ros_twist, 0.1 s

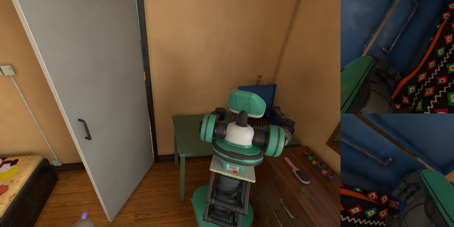R 793 -286 49, 10 -9 -99, 98 18 8, 35, tips 15 22 124, 21 72 125, 4 72 125, -13 72 121, -28 74 110. L 692 -87 48, 8 11 -99, -100 0 -8, 49, tips 16 -11 124, 21 -76 125, 4 -75 125, -12 -75 122, -28 -77 109. Base. Camera -916 87 1080, 78 32 -54, 36 -93 -3

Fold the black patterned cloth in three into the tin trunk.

right_twist: {linear: {x: -0.041, y: -0.023, z: 0.168}, angular: {x: 0.00, y: 0.00, z: 0.00}}
right_gripper: {position: 0.036}
right_thumb: {thumb_x: 0.000, thumb_y: 0.000, thumb_z: 0.000}
right_index: {index_x: 0.000, index_y: 0.000, index_z: 0.000}
right_middle: {middle_x: 0.000, middle_y: 0.000, middle_z: 0.000}
right_ring: {ring_x: 0.000, ring_y: 0.000, ring_z: 0.000}
right_little: {little_x: 0.000, little_y: 0.000, little_z: 0.000}
left_twist: {linear: {x: -0.040, y: -0.026, z: 0.171}, angular: {x: 0.00, y: 0.00, z: 0.00}}
left_gripper: {position: 0.043}
left_thumb: {thumb_x: -0.003, thumb_y: -0.018, thumb_z: 0.000}
left_index: {index_x: 0.000, index_y: 0.000, index_z: 0.000}
left_middle: {middle_x: 0.000, middle_y: 0.000, middle_z: 0.000}
left_ring: {ring_x: 0.000, ring_y: 0.000, ring_z: 0.000}
left_little: {little_x: 0.000, little_y: 0.000, little_z: 0.000}
cmd_vel: {linear: {x: 0.000, y: 0.000}, angular: {z: 0.00}}
